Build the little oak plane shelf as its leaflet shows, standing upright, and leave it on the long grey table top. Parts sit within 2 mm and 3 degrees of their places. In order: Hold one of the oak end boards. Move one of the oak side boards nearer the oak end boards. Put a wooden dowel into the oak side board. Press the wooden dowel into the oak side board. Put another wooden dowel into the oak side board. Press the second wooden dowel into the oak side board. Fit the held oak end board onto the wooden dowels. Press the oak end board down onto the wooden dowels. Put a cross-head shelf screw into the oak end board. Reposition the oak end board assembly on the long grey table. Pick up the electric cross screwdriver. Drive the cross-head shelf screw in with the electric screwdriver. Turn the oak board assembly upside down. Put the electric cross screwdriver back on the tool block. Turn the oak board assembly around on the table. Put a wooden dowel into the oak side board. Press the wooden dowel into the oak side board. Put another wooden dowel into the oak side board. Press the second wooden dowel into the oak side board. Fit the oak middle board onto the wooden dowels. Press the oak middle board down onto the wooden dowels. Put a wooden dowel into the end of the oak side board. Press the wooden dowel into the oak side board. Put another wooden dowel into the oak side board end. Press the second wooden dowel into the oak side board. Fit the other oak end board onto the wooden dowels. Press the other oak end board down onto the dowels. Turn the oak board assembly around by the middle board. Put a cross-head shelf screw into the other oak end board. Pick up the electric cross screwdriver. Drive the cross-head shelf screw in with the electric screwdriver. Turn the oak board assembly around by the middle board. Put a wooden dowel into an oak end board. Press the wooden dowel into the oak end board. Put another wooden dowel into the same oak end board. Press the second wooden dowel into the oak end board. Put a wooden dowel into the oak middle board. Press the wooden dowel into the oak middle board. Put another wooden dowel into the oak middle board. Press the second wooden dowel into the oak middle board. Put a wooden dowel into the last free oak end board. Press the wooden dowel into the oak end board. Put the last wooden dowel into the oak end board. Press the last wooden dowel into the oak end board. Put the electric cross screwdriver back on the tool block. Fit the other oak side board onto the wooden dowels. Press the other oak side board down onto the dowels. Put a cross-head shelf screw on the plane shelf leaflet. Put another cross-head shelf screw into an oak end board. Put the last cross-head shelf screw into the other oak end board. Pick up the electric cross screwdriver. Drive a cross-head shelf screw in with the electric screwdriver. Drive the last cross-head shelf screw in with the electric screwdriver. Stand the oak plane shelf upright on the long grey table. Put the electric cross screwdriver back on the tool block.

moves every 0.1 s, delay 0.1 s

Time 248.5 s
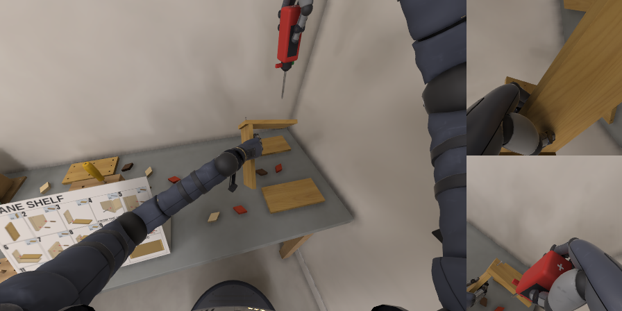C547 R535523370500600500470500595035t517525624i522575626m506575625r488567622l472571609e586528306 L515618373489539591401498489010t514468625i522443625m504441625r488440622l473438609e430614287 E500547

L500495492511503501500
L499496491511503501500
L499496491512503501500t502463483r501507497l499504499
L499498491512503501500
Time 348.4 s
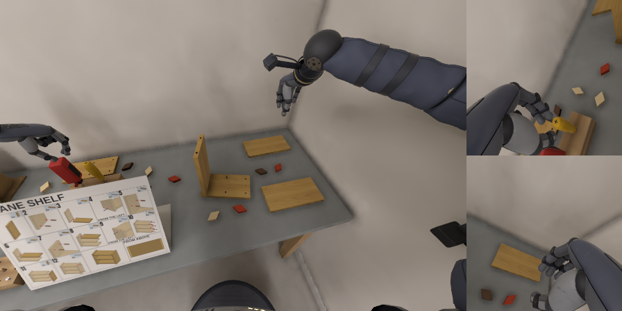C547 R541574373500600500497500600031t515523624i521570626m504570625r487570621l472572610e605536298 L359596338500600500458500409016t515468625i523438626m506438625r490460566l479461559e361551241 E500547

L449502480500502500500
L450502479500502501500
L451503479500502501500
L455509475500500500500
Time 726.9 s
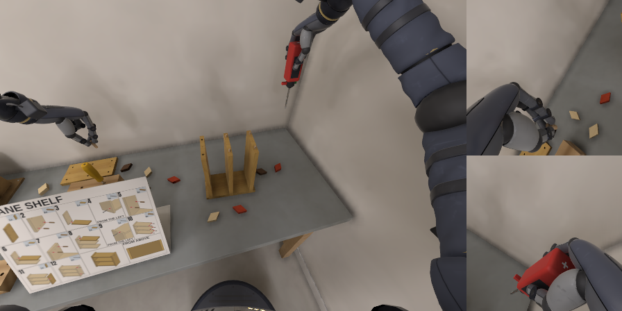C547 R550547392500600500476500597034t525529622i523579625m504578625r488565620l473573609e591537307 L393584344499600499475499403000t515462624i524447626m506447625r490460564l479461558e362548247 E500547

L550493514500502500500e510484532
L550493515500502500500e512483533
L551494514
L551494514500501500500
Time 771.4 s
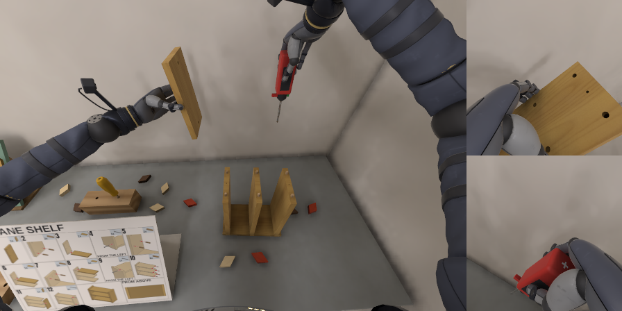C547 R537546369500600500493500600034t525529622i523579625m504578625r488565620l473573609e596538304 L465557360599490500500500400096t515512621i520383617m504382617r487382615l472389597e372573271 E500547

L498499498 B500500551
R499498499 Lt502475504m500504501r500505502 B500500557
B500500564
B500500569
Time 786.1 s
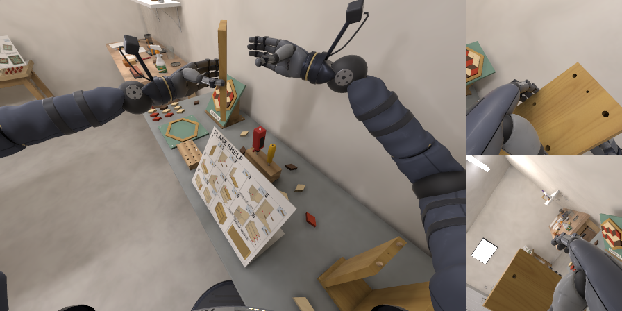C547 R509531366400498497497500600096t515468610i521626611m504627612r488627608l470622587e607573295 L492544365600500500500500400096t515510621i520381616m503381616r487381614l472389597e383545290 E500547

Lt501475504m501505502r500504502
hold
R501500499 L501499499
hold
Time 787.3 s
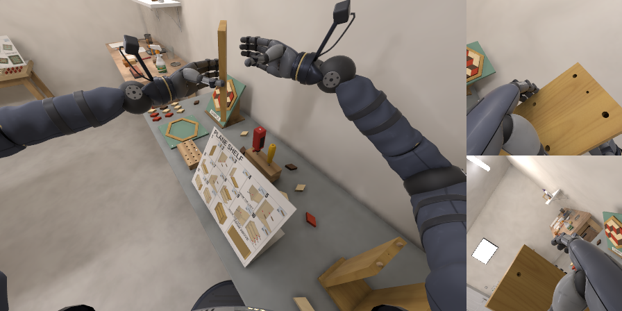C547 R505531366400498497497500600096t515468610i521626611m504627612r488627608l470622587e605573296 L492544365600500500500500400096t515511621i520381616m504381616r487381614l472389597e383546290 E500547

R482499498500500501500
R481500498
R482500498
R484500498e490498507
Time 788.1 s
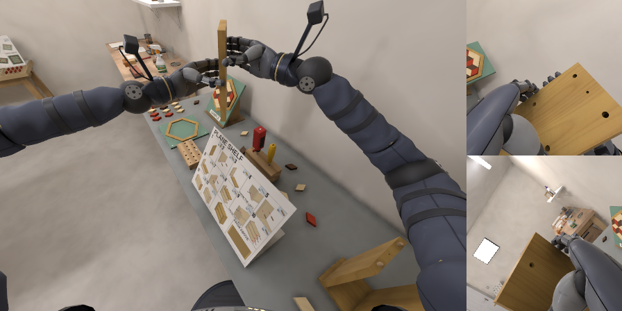C547 R493531365400497497497500600096t515468610i521626611m504627612r488627608l470622587e598573301 L492543365600500500500500400096t515511621i520381616m504381616r487381614l472389597e383545290 E500547

hold
hold
R501499499
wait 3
Rt500504503i500494504m500494504r500495504l501498503
R500500499
Rt500504503i500495504m500494504r500495504l501497503
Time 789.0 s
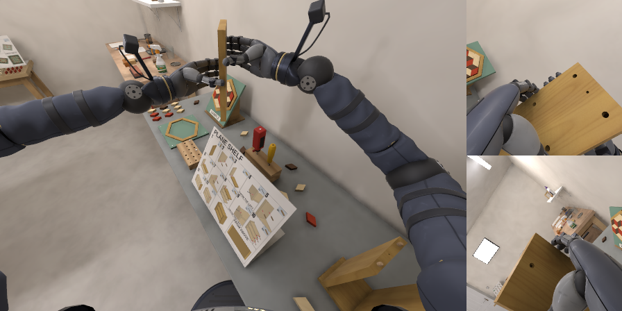C547 R493530365400497497497500600096t515468610i521625612m504626613r488626608l470622587e598573301 L492543365600500500500500400096t515511621i520381616m504381616r487381614l472389597e383545290 E500547

Rm500495504r500495504l501496504
Rt500501501i500501499m500496503r500495504
Rm500501500r500495504l500497503
Ri500496502m500499499r500499501l500495505
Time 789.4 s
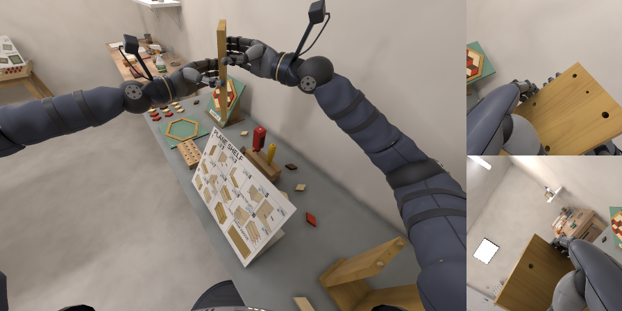C547 R494530365400497497497500600096t515472614i521621615m504619618r488620614l472617592e598573301 L492543365600500500500500400096t514511621i520382616m504381616r487381614l472389597e383545290 E500547

Rt500508504i500492505m500496501r500496501
Rt501517508i500486507m500492503r500494502l500496503
Rt501518508i499487506m500492503r500496502l500498502
Rt501516505i499487505m500492503r500498501l500497502 Lt505473504i501514506m500504501r499504501
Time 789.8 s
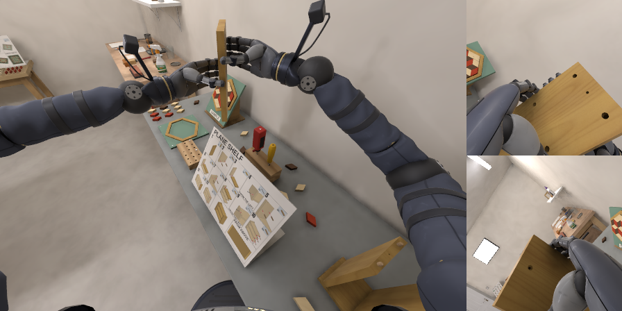C547 R494530365400497497497500600096t515480618i521616617m504617618r488617615l472612597e598573301 L492543365600500500500500400096t513511621i521382616m504381616r487381614l472389597e383545290 E500547

Rt500515504i499487505r500498501l500497502
Rt500515503i499486505m500492503r500497501l500496502
Rt500515504i499485506m500491503l500498502 Lr499502501
Rr500497501
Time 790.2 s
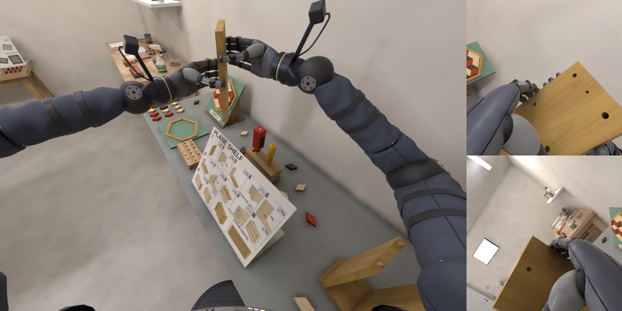C547 R494530365400497497497500600096t516485620i521615618m504615620r488616616l472608600e598573301 L492544365600500500500500400096t514511621i521382617m504381616r487382614l472389597e383546290 E500547

Rt500515504
Rt500516504
L500499501t502487503i500507503m500502500r500501500
Lt501500500i500500501m500501500r501500500
Lt498501500i500498499m500498499r500498499l500498499
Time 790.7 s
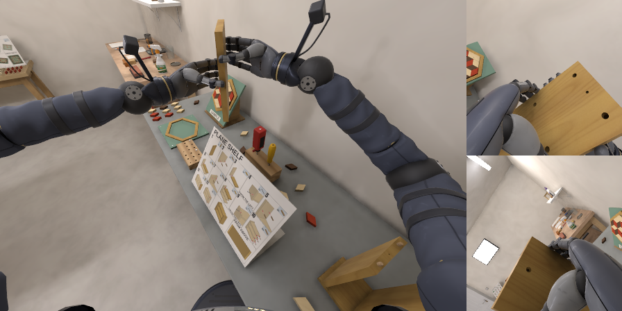C547 R494530365400497498498500600096t515484620i521615619m504615620r488615616l472607601e598574301 L492544365600500500500500400096t513512621i521382617m504381616r486381614l472389597e383545290 E500547

Lt502502499i500497497m500497497r500497498l500497497
Lt504502499i500496496m500495496r500495496l500496497
Rt503517504i500488504m501494501 Lt501502499m500497498r500497498l500495496
Lt501501499m500501501r500499499
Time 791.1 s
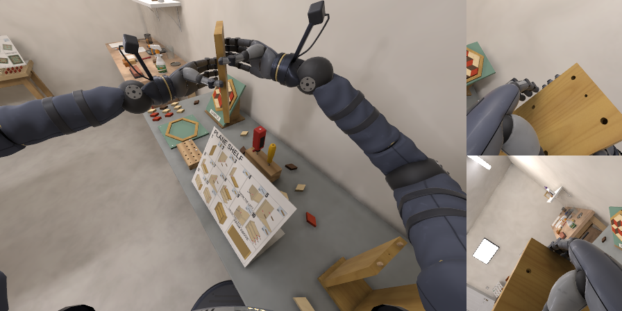C547 R493531365400497497497500600096t514483620i521613620m503613621r488615616l472607601e598574301 L492543365600500500500500400096t515518619i521378614m504377613r487377611l472387596e383545290 E500547

Rt503520505i500485505m501491503l500497502 L500500499500501500500t497500499m500502502
Rt502522505m500491503 Lt496499499
Lt498499500
Lt500498500
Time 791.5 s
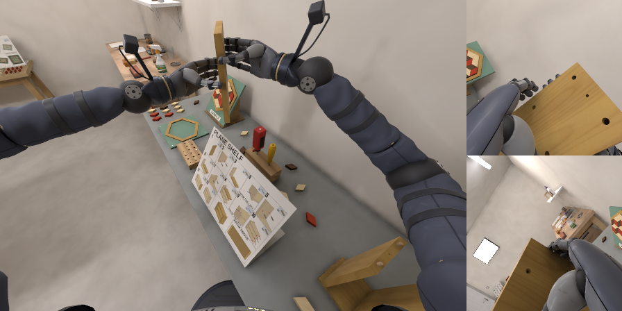C547 R493531365400497497497500600096t514483620i521613620m503613622r488614617l472604602e598574301 L492543365600500499499500400096t512519617i521377613m504379615r487377611l472383593e383546290 E500547

Lt502498500
L501505499
L502514499500500499500t502498501
L503520500501500499500t501497501
Rt503522505r499498501 L503523500501500499500t501496502
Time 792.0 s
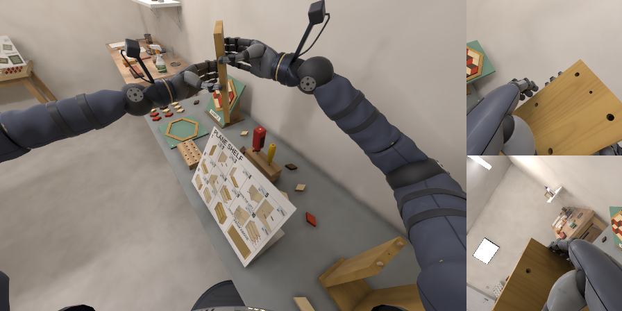C547 R493531365400497497497500600096t514483620i521613620m503613622r488614617l472604603e598574301 L492546365600500499499500400096t514518617i521377613m504379615r487377611l472383593e383549290 E500547

L503522500501500499500
L503521499501500499500t500496502
L502516499501500499500t500495501
hold
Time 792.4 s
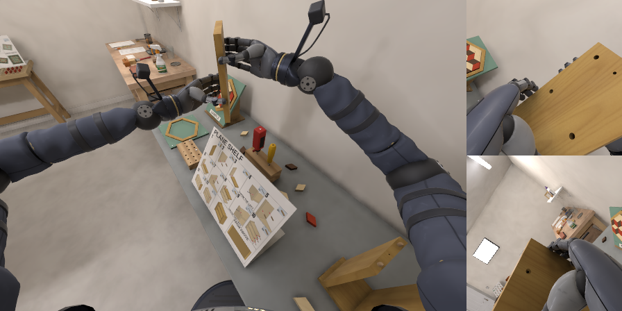C547 R493531365400497497497500600096t514483620i521613620m503613622r487614617l472604603e598573301 L494556365600498499499502400096t515515619i521377613m504379615r487377611l472383593e384560291 E500547

Lt499496501
Rt505523505i499486505m501492502r500497502
Lt499496501
L501500499500500499500t501509498i500505504m500503503r501504503l500505504
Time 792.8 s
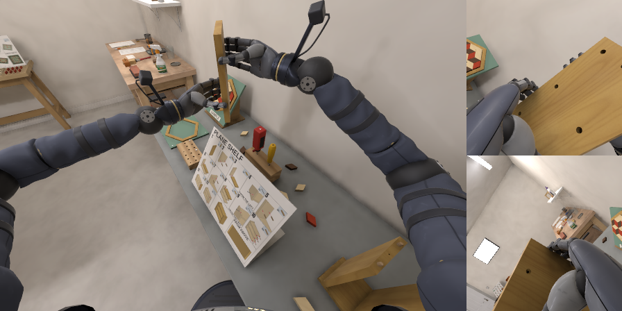C547 R493531365400497497497499600096t514483620i521614620m504614622r487615617l472604603e598574301 L494558365600498499499502400096t515513619i521377613m504379615r487377611l472383593e384563291 E500547

Rr500494502 L501501499501500498500t500511497
L501502499502499497500i500505504m500503503r501504503l500504504
L501502499502499497500i500506504m500504504r500504503l500505504
Rt500523504m501493501r500497501 Li500506503m500504503r500504503l500505504
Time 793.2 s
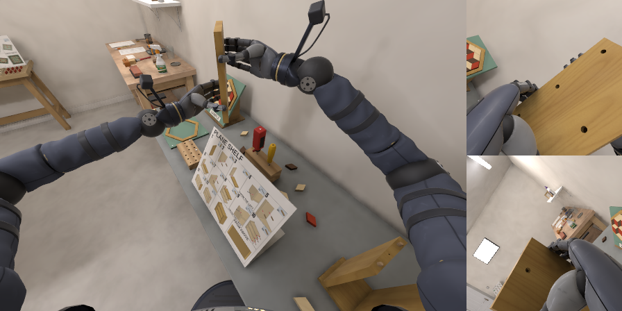C547 R493531365400497497497500600096t517483620i520613620m503613622r487613618l472604603e598574301 L494558365600495500500504400096t515523616i521382617m504382618r488382614l472388597e385567290 E500547

L501500499i500502501m500505503r500504503l500504503
Rt497523504i501485505 Lm500506503r500504503l500506504
Lm500505503r500504503l500506504
Lm500500499r500505503l500503502
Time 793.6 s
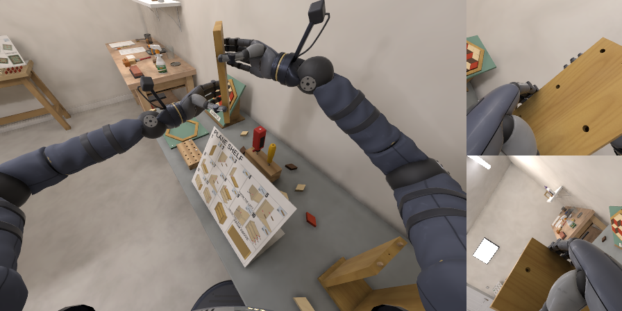C547 R493531365400497497497500600096t518484621i520614620m503613622r487613618l472604603e598573301 L494559365600494500500504400096t515524616i521384619m504388622r488387618l472395602e385569290 E500547

Rt496522504r501496502 Lt501494503i500504502m500501500l500497498
Lt501486505i500508503m500504500
Rt495522504 Lt501478506i500512504m500507501r500504501
Lt501480505i500513504m500508501r500506502
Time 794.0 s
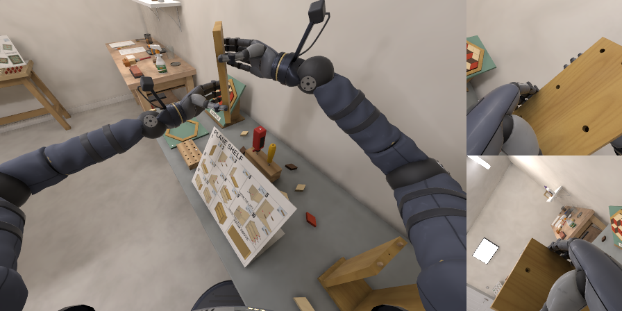C547 R493531365400497497497501600096t517483621i520614620m503613622r487613618l472604603e598573301 L494559365600494500500504400096t515518619i521386619m504387622r488388620l472396602e386569290 E500547

Rt495523504r501494502 Li500514505m500509502r500508502
Lt500483504
Rt497511503i501492503m501496501r501497501
Rt501500500i500500501m500500501r500501500 Lr500506502
Rt500499499i500502499m500502499r500502499l500501499
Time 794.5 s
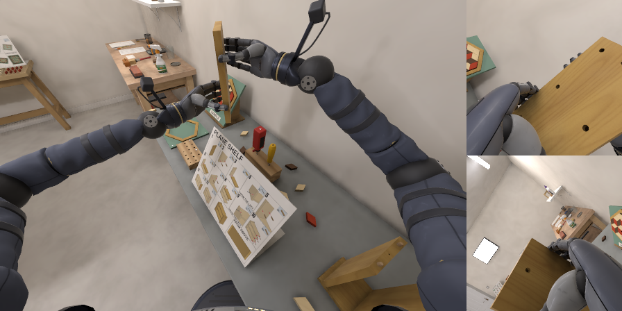C547 R493530365400497497497501600096t516483620i520614620m503613622r487613618l472604603e598573301 L494559365600494499500505400096t515518619i521386619m504388622r488389620l472395602e386570290 E500547

Rt500498498i500502498m500503498r500503498l500503498
Rt498497498i500503497m500504497r500504497l500504497
Rt499493496i500508493m500507494r500507494l500512492
Rt501489494i501512489m500507494r500508494l499515488
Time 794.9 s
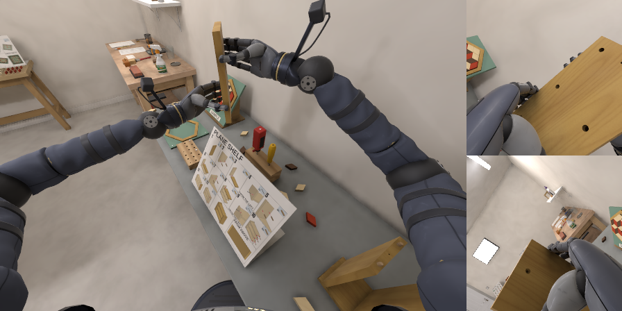C547 R494530365400497497497500600096t516480618i520616620m503617620r487617616l472604602e598573301 L494559364600494500500504400096t515518620i521386619m504388622r487389620l472395602e386570290 E500547

Rt499492495i501509491r500505496 L500499500500500500500
Rt499496497i501502498l499507493 Lt499484504r501507502
Ri500498502m501500500
R500504499500500499500i500497503m501500500
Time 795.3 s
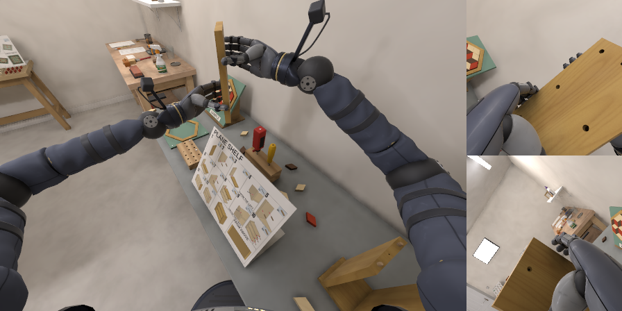C547 R493530365400497497497500600096t515470613i521626610m503624614r487624610l472618592e598573301 L494559365600494500500504400096t515518620i521386619m503388622r487389620l472395602e386570290 E500547

R500512498500499497500i500498501
R500519497499499495500l499503497
R500521497499499495500
R500520497500499495500
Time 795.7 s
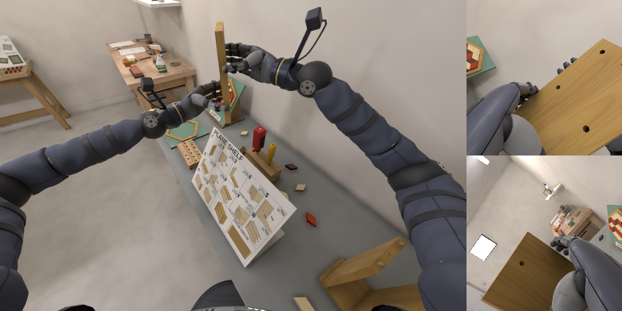C547 R493536364400501496496501600096t515470613i521623613m504624614r487624610l472617592e600574300 L494559365600494500500504400096t515519620i521387619m504388622r487389620l472395602e386570290 E500547

R500519497500499495500
R500515498499499496500
hold
Lt499484503r501507502
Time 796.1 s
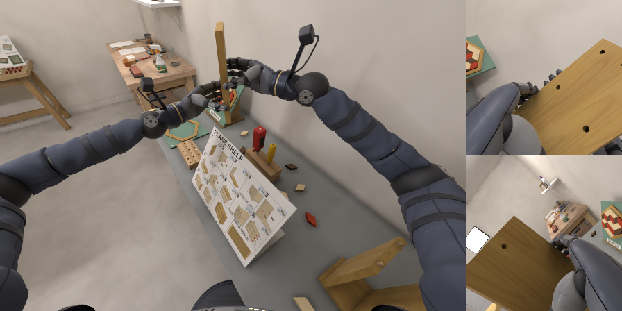C547 R493544363400508495495502600096t515470613i521623613m504624614r487624610l471619591e601576299 L494559365600494500500504400096t515519620i521387619m504388622r487389620l472395602e386570290 E500547

hold
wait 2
R501500498500500501500t500505502i500497503m500496503r500496503l501495504
R502500497500499502500t500505503i500496504m500495504r500495504l501495505 Lt498486503i500514504r501508502
Ri500495504m500495504l500494505
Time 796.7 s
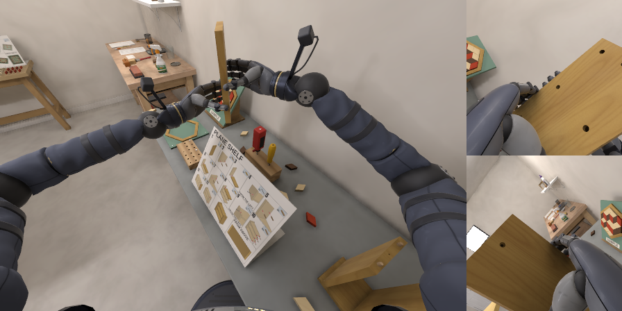C547 R494544363400508494495502600096t515471613i521622613m504623615r487623611l472617592e601576298 L494559365600494500500504400096t515518620i521386619m503388622r487389620l472395602e386570290 E500547

Rt500501501i500500499m500500499l499495504
Rt500501500m500501498r500501499
R499500499t500502501m500501499l500496503
Rt500504502l500493505
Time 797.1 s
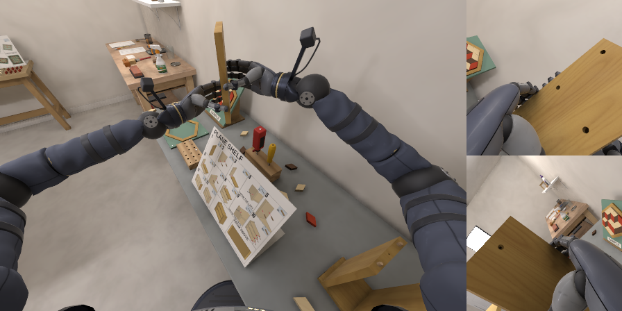C547 R494544363400507494494502600096t515475616i521621614m504621616r487620614l472609599e602576298 L494559365600494500500505400096t513519619i521388619m504388622r488390620l472395602e386570290 E500547

Rt500504503 Lt501486503i500512504r500507502
Rt500504502
hold
Rt500502501
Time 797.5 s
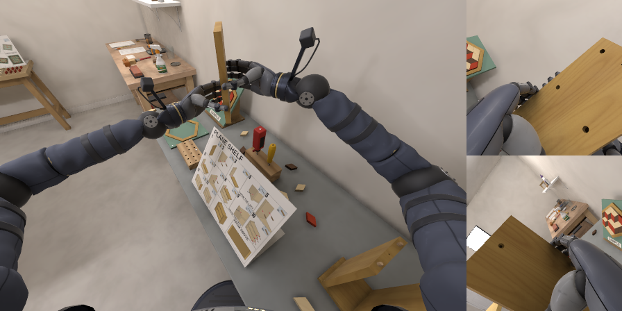C547 R494544363400507494494502600096t515480619i521622613m504621616r487621613l472602603e601576298 L494559365600494500500504400096t515519619i521387619m504388622r487390620l472395602e386570290 E500547

hold
Rl500503498
Rt500501501
hold
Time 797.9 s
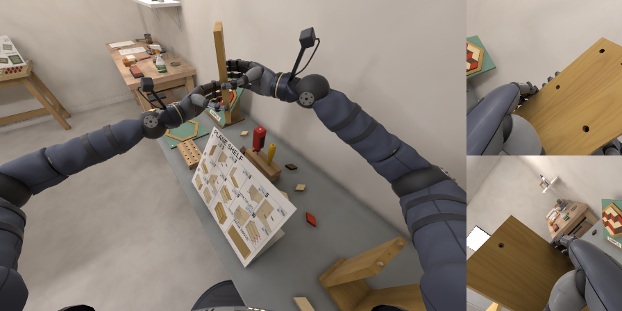C547 R494544363400507494494502600096t515481619i521622613m504621616r487621613l472604602e602576298 L494559365600494500500504400096t515519619i520387619m504388622r487390620l472395602e386570290 E500547

Rt500501500i500498501m500498501l500509494
Rt500509502i500494503m500495501r501498501
Rt500518504i499490504m500493502r501497501
Rt501520504i499490504m500493502r500497501
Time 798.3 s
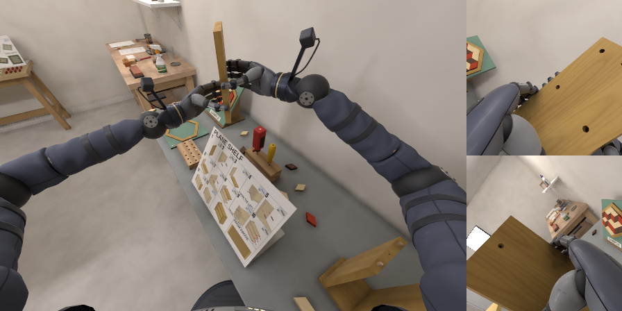C547 R494544363400507494494502600096t515486621i521620615m504620616r488620613l471612597e601576298 L494559364600494500500505400096t515519619i521387619m504388622r487390620l472395602e386570290 E500547

Lt499487503m501509502r501508503
Ri500491504
Rt500515503m500493502
Lt503490503i500510504m500507501r500508502
Rl501500500 Lt500496501i500504501m500502500r500503501l500499500
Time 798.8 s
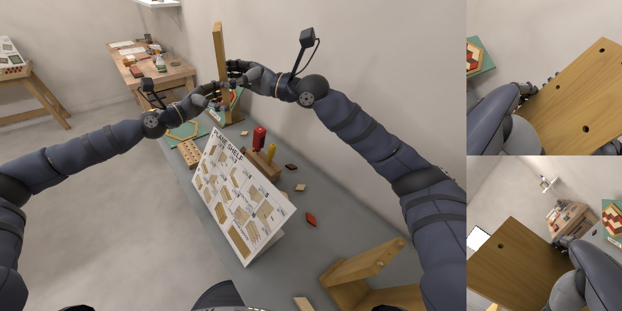C547 R494544363400507494494502600096t515489621i521619615m504619617r487620613l472613596e601576298 L494559365600494500500505400096t515519619i521387619m504389622r488390620l472395602e386570290 E500547

Lt500500499i500499500m500499500r500499499
Lt499501499i500498499m500497499r500497498l500498499
Lt499503499i500497498m500497498r500496498l500497498
Lt501504498i500496496m500496496r500496498l500496497
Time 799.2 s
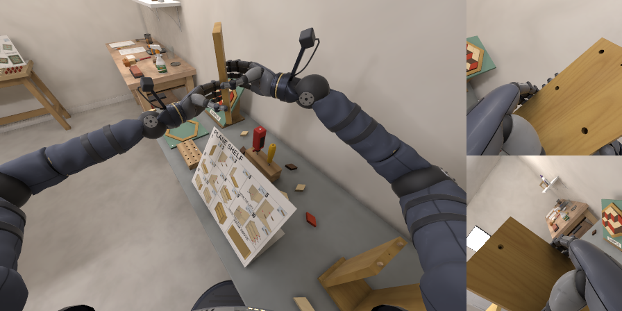C547 R494545363400507494494502600096t514489621i521619615m504619617r487620613l472613596e601576298 L494558365600493500500505400096t514521618i520385619m504387622r487388619l472393601e386569290 E500547

Lt502510493i500488491m500488491r500485489l500489490
Lt500510492i500490493r500487490l498485487
Li501494496m500492494
Lt499502498
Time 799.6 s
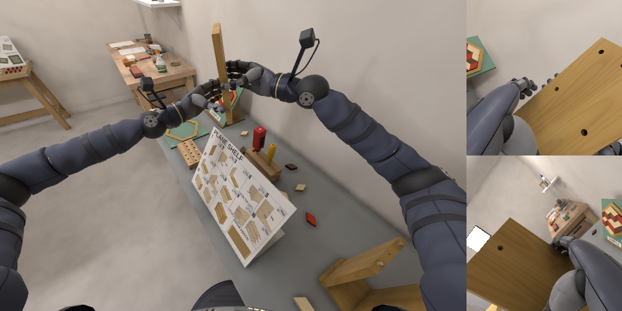C547 R494545363400507494494502600096t513488621i521619615m504619617r487620613l472613596e602576298 L494558365600494500500504400096t515532611i521375611m504375613r487374609l471382592e386569290 E500547

Rt503516504l499499500
hold
hold
Rl500502499
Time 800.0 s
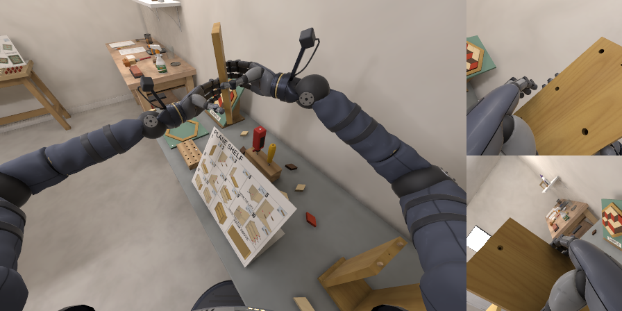C547 R494544363400507494494502600096t514488621i521619615m504619617r487619613l472611597e601576298 L494559365600494500500504400096t515533610i521374610m504374611r487373608l470379588e386569290 E500547

L498500499t500498502i500503503m500503503r500504503l501504504
L484500499t500491507i500511509m500511509r500513509l502511510
L467501499t500487508i500512509m500512509r500513509l501512510
L456503499501500504500i500514509m500513508r500512508l500511508
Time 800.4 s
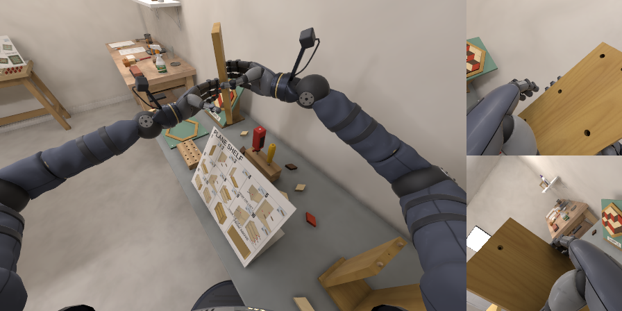C547 R494544363400507494494502600096t514488621i521619615m504619617r487619613l472613596e601576298 L489559365600494500500504400096t515528615i521381616m504380617r487381614l472388597e384572288 E500547

R499499499t502516503l500499501 L453504498501501509500i500514507m500513506r500512506l500511507e482505474
R503501499500500495500 L462502497502502513500t500497501i500514505m500512504r500512504l500510506e482487481
R509504499501500489500 L475501496502502517500t500496502i500512502m500511502r500511502l500505502e485476489
R513506499502500484500 L482502496502502519500t500493504i500508501m500510501r500512500l500503501e488474493
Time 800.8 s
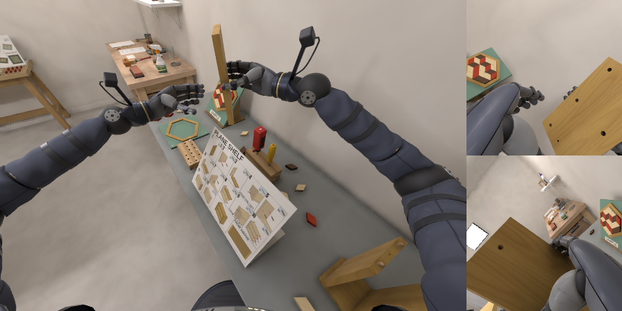C547 R495546363401512494494502600096t515488621i521619615m504619617r487619613l472612596e603575298 L472561364600509498498506400096t515518619i521399625m504396625r487397622l472403606e378574278 E500547

R513507499501500482500 L482502496502502519500t500493504i500506500m500506500r500505500l500502501
R512506500501500481500 L481502496502502519500t500489503i500505500m500505500r500505500
R511507500502499481500 L480502496502502519500t501488502m500504500
R510507499502499481500 L480502497502502519500t500492501i500501500
